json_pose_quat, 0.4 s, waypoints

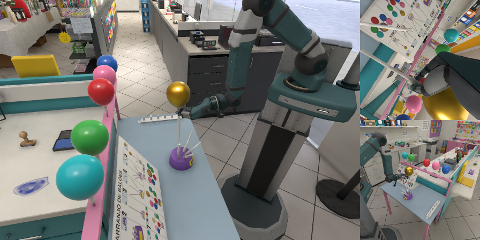R 379 -403 185, 6 -96 -27, 100 6 1, 3, tips 15 32 124, 16 57 126, 7 44 68. Base. Camera 978 -18 673, -67 -43 -60, -55 83 3
{"arm": {"position": [0.379, -0.403, 0.185], "rotation": [0.444, 0.548, 0.578, -0.410], "gripper": 0.003, "thumb": [0.015, 0.032, 0.124], "index": [0.016, 0.057, 0.126], "middle": [0.007, 0.044, 0.068]}, "base": [0.000, 0.000, 0.000]}

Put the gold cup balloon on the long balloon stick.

{"arm": {"position": [0.379, -0.404, 0.183], "rotation": [0.444, 0.548, 0.579, -0.409], "gripper": 0.000, "thumb": [0.016, 0.034, 0.124], "index": [0.016, 0.055, 0.125]}}
